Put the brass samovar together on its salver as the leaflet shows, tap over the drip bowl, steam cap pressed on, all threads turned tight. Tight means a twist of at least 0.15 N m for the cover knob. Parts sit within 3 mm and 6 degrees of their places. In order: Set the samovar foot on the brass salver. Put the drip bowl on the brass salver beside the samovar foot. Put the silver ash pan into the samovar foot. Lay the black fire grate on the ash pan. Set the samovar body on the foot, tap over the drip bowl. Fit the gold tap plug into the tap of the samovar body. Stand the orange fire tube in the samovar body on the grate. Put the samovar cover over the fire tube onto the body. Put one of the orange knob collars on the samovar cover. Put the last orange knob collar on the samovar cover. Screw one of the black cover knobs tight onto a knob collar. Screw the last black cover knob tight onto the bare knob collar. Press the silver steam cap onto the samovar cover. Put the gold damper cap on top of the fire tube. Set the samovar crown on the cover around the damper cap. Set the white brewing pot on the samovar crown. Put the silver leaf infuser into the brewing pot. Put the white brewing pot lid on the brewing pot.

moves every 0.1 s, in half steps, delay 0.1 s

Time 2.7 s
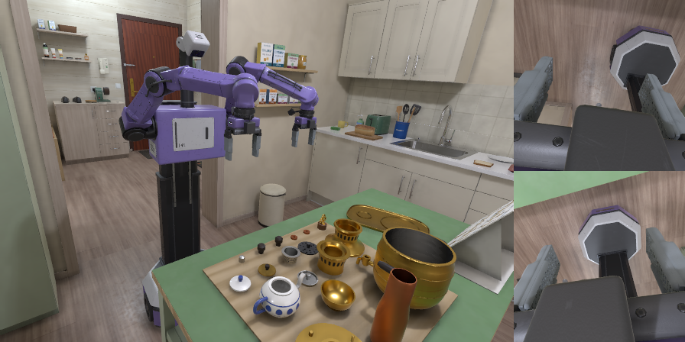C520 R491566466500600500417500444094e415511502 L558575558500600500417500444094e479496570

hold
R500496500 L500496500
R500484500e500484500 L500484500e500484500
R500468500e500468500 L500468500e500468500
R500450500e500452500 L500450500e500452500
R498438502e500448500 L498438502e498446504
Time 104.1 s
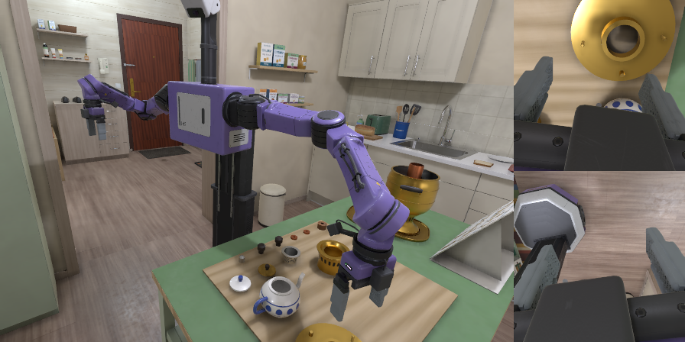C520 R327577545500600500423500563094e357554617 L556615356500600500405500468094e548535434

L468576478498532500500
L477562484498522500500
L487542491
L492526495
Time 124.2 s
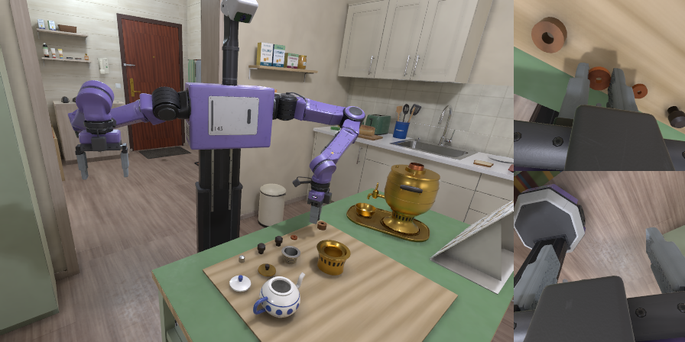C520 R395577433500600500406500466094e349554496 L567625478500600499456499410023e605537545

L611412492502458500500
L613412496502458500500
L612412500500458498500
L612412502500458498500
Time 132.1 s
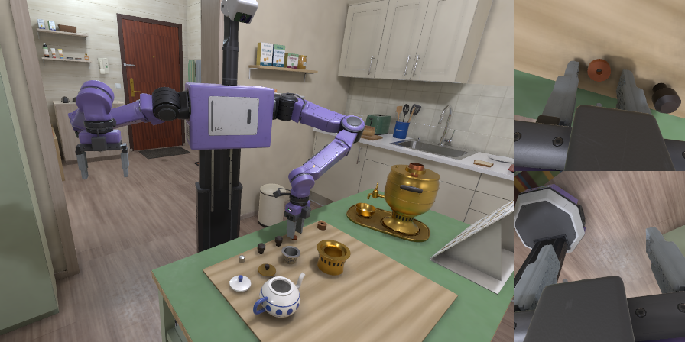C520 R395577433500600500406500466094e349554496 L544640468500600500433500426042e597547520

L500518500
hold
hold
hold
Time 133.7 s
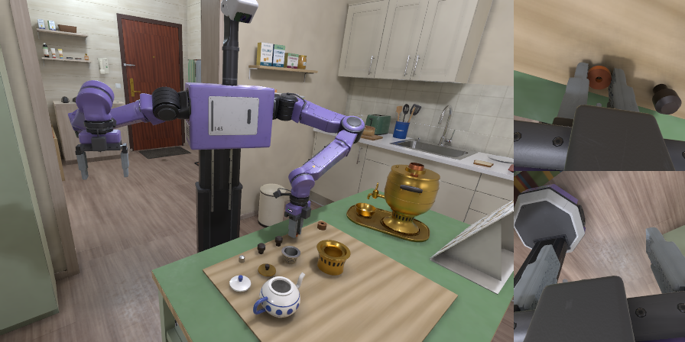C520 R395577433500600500406500466094e349554496 L545636468500600500432500427025e599544523

L588418536502518500500e533460599
L603424542502522500500
L609428544502524500500
L611428542500526500500
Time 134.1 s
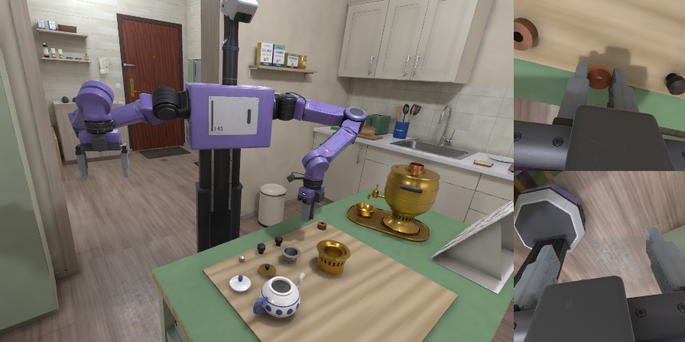C520 R395577433500600500406500466094e349554496 L560622474500600500425500434025e605537542

L611428544502526500500
L611428544502526500500
L611428544502526498500
L613428544500526498500
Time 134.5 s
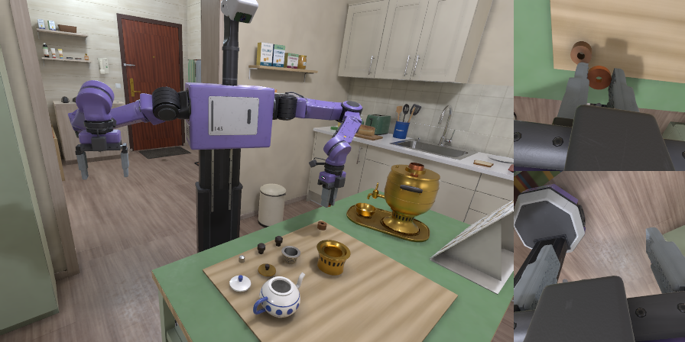C520 R395577433500600500406500466094e349554496 L578609481499600500416499446025e605533560

L613426544502526498500
L611428544502526500500
L611428544502526500500
L611428544502526500500
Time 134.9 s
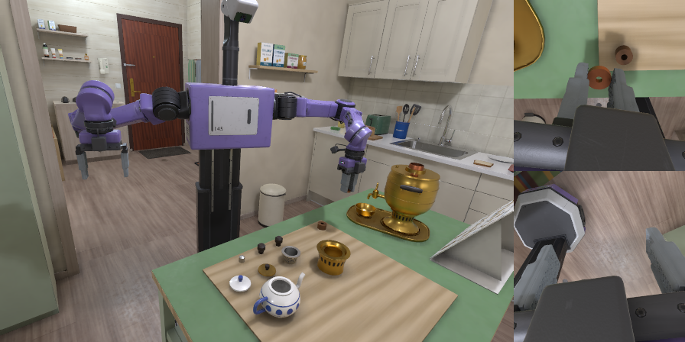C520 R395577433500600500406500466094e349554496 L597597488500600500409500459025e602533573

L613426544500526498500
L613426544500526498500
L611426544500526498500
L611428546502526500500
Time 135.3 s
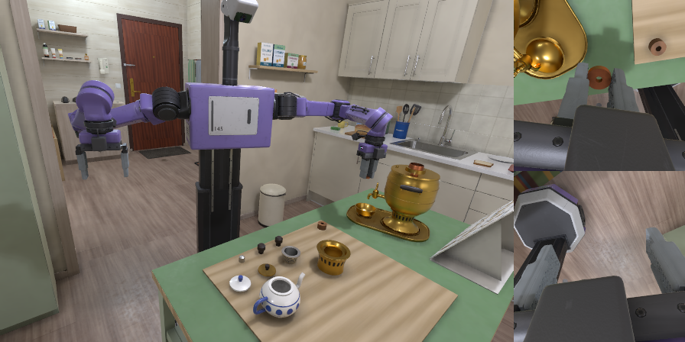C520 R395577433500600500406500466094e349554496 L616584496500600499403500474025e599533578

L613428546502526500500
L615432546502524498500
L617438545500524498500
L619446547500526498500
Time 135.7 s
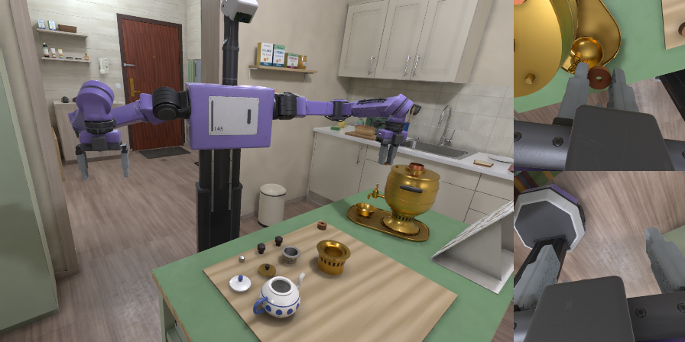C520 R395577433500600500406500466094e349554496 L635572503499600500401499488025e600533577

L623452547500526498500
L625462549502526498500
L623474549502524498500
L609498544500520498500
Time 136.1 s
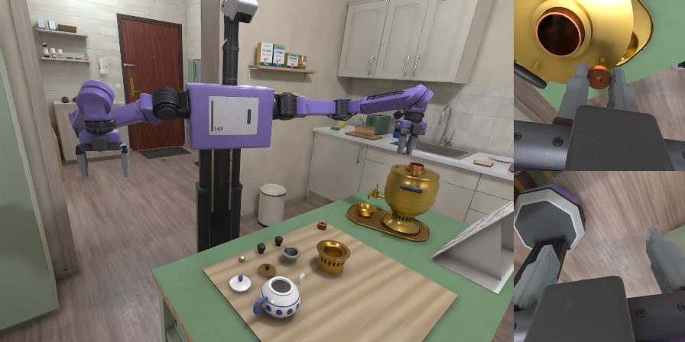C520 R395577433500600500406500466094e349554496 L656564511499600500400499504025e603530570

L588522536500514496500
L560540524500508496500
L535544515
L518536507500502498500
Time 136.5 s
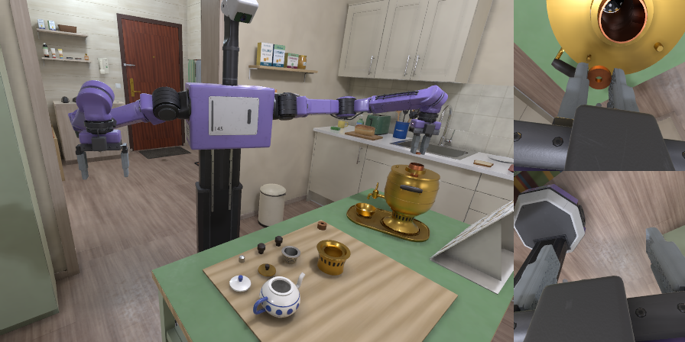C520 R395577433500600500406500466094e349554496 L670568517499600500401499512025e604529565

L508526503
L504514500
L500506500
hold
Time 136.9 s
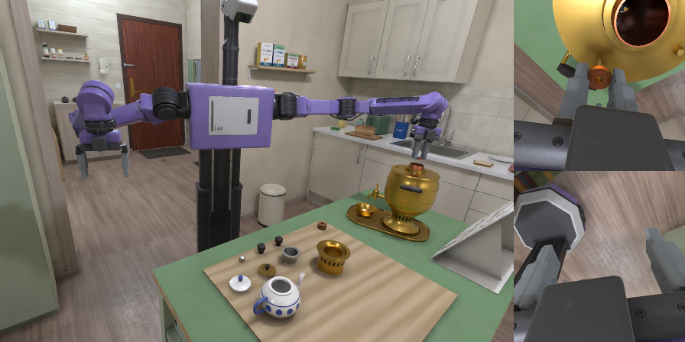C520 R395577433500600500406500466094e349554496 L672572517500600500401500512025e604529565

hold
hold
L500512500
L500526500
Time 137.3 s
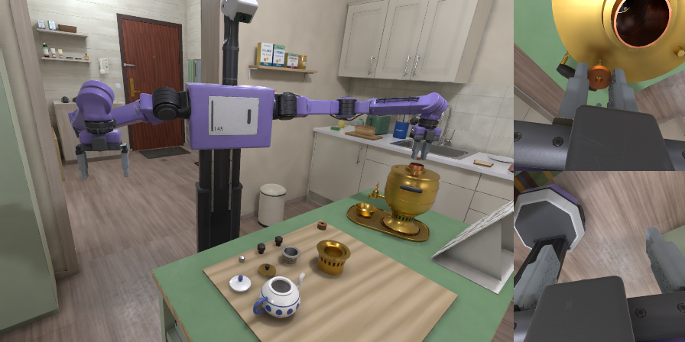C520 R395577433500600500406500466094e349554496 L672573517500600500401500512025e604529565

L500540502
L500542502
L500534502
L500522500
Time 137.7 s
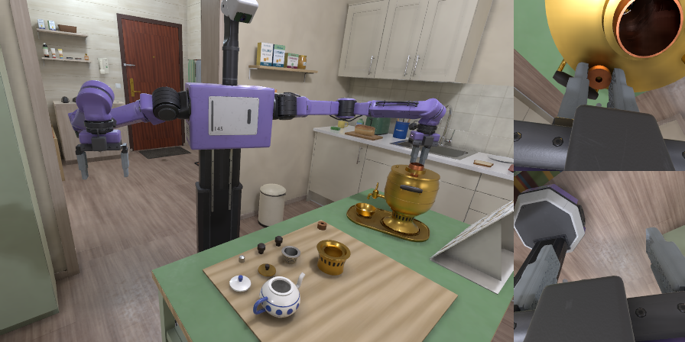C520 R395577433500600500406500466094e349554496 L672579517500600500401500512025e604530566

L500512500
hold
hold
hold
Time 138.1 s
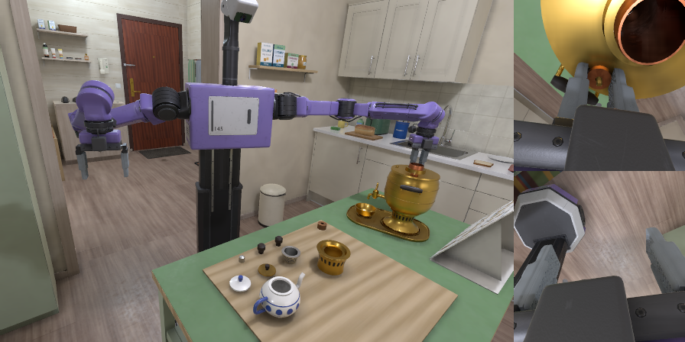C520 R395577433500600500406500466094e349554496 L672581517500600500401500512025e604531566

L500500500500500500510
hold
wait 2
L500496500
L500482500
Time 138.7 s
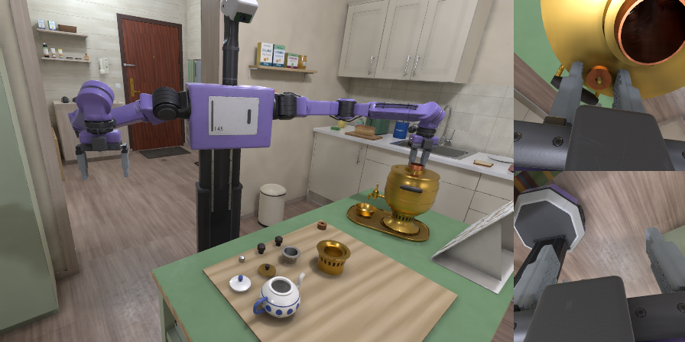C520 R395577433500600500406500466094e349554496 L672581517500600500401500512035e604531566

L498462500
L490434495
L479414490
L452420476502496500500
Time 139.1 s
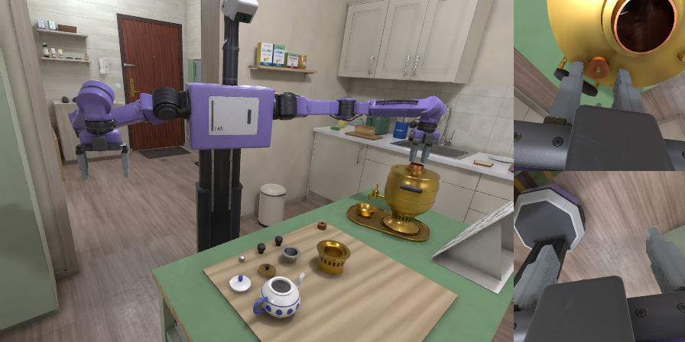C520 R395577433500600500406500466094e349554496 L670570516500600500401500512035e604530566

L422442464502490500500
L397476452502484500500
L384500445500482500513
Re500500500 L380522443500480502500e490506533
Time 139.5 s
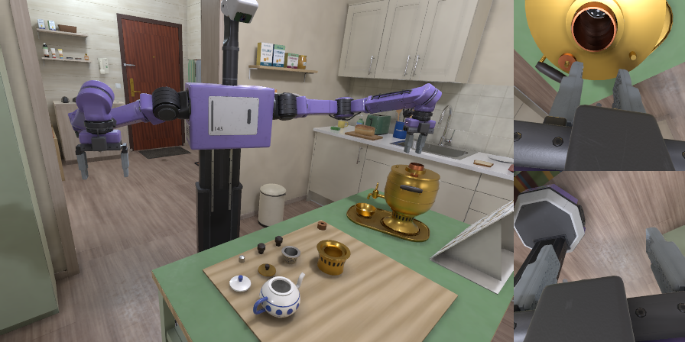C520 R395577433500600500406500466094e349554496 L655565510501600500400501505042e602531571

L378534443500478504500
L380544445500478504500
L380548443500478502500
L380550445500478502500
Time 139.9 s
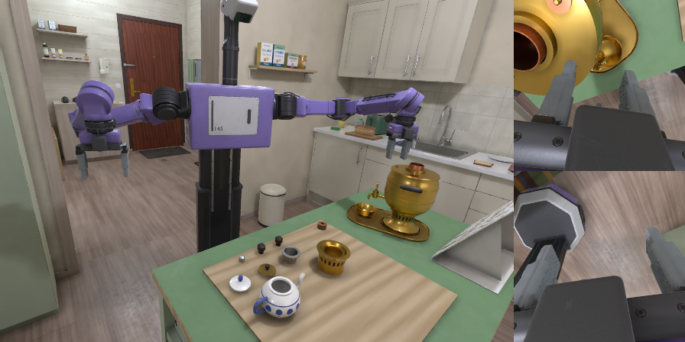C520 R395577433500600500406500466094e349554496 L635571500501600500400501492048e601532575

L380552445500478502500
L382550445500480502500
L382552443500480502500
L382552443500480502500
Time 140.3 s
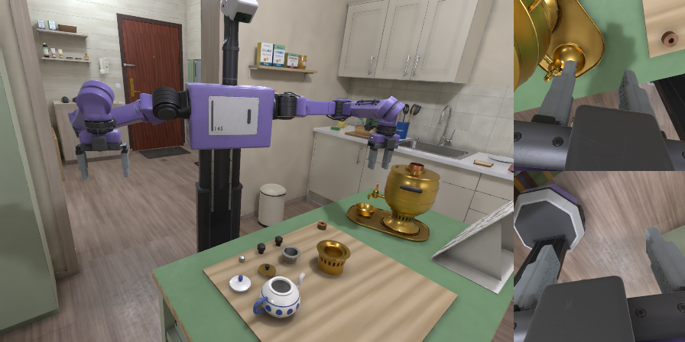C520 R395577433500600500406500466094e349554496 L615579491501600501402501480048e602532573

L380552443498478504500
L382550445498478502500
L382550445498478502500
L382550445500478502500
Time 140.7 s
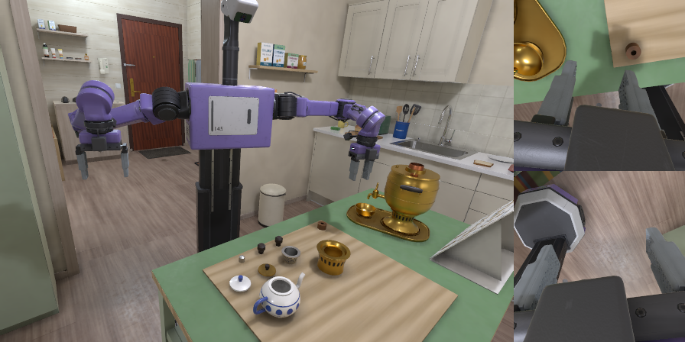C520 R395577433500600500406500466094e349554496 L595588482501600500405501468048e604531565

L382550445500478502500
L382550445500480502500
Re500500500 L380550445498480502500e503508402
L382552445498480502500e497512396
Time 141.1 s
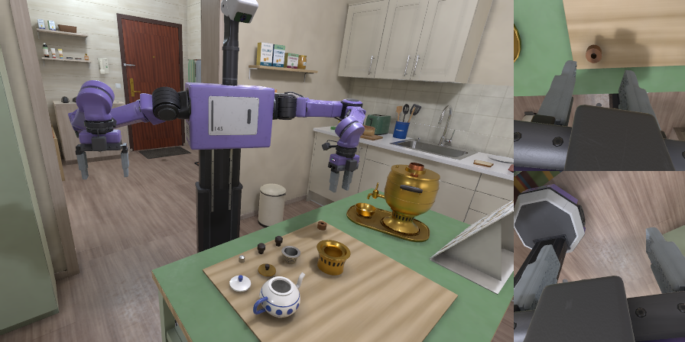C520 R395577433500600500406500466094e349554496 L575596472500600501410501456048e605531549

L380550445498478502500e490516389
L382550445498478500500e482512384
L382550443500478500500e473516380
L382550443500478500500e463518379
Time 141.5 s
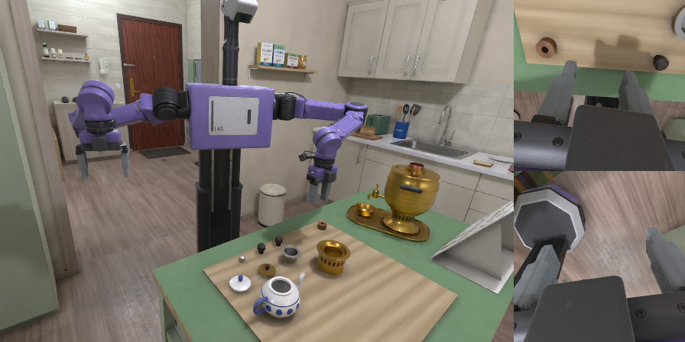C520 R395577433500600500406500466094e349553496 L555605463501600501417501445048e603533530

L382552443498478502500e452524382
L382550445498480502500e444524388
L382550445498480502500e434528391
L382550445498480502500e425530396
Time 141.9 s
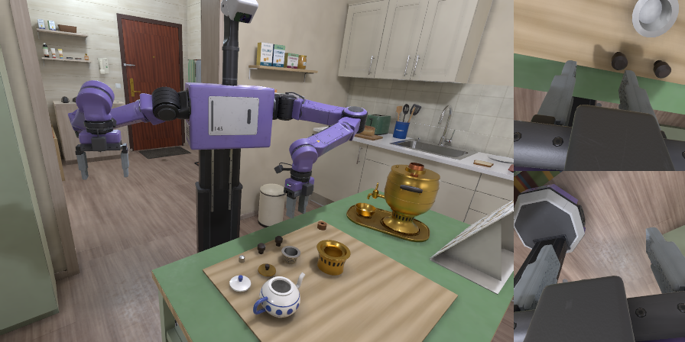C520 R395577433500600500406500466094e349553496 L533614453501600501425501434048e593537510

L383550447498480502500e421532406
L395550452498482502500e422532420
L413550460498488500500e428530437
L440548472498492500500e445532458
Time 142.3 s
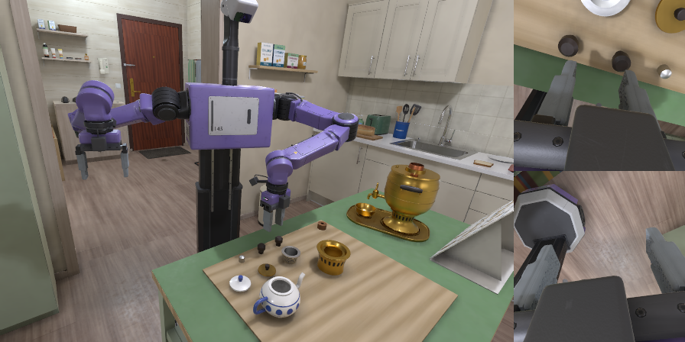C520 R395577433500600500406500466094e349554496 L517622446500600501431501427048e580542495

L463546483
L482536493
L492526497
L496514498
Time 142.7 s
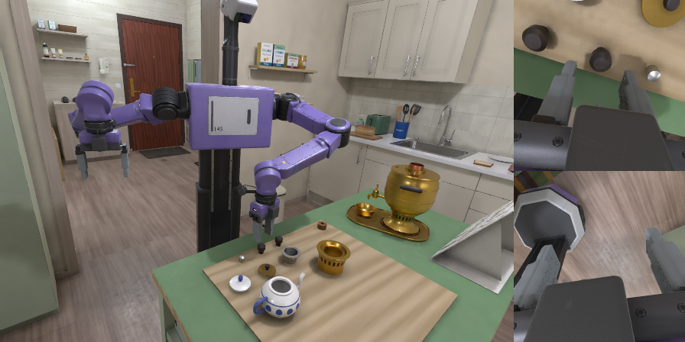C520 R395577433500600500406500466094e349554496 L512629443500600500433500426048e575546492

hold
hold
hold
hold
L502514500
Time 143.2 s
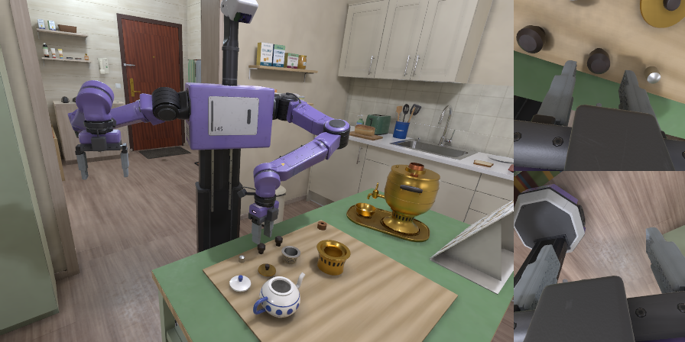C520 R395577433500600500406500466094e349554496 L512629443500600500433500426048e575546492

L502532500
L502548500
L502550500e490532503
L500542500
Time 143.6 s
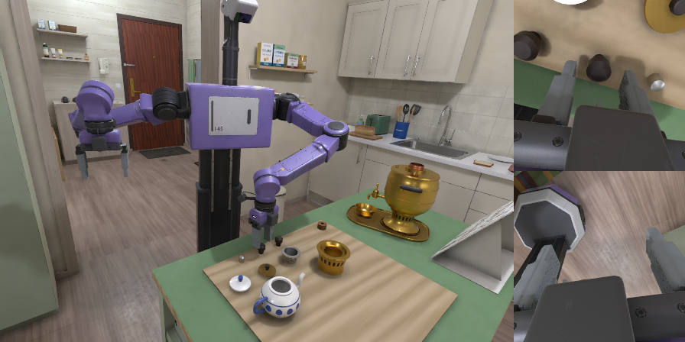C520 R395577433500600500406500466094e349554496 L512636443500600500433500426048e573550492

L500528500
L500516500
hold
hold
